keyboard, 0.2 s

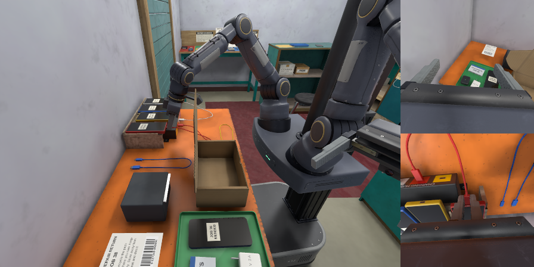R -130 398 668, -29 96 0, 1 0 -100, 11. L 223 210 180, -86 33 -38, -38 5 92, 110. Base. Camera 487, -1 55 83, 100 1 0

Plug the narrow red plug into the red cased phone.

R> s1 z10
